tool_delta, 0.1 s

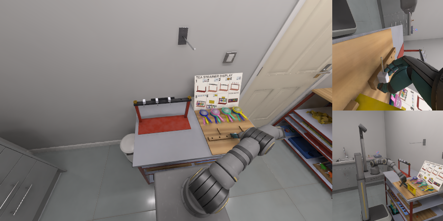R 491 693 408, -7 82 57, -99 0 -12, 33, tips 13 17 104, 18 62 105, 4 62 105. Base. Head -8 47. Camera 1555, 0 73 68, 100 0 0

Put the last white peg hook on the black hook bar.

R500500500500500500495t500504500i500497500m500496500
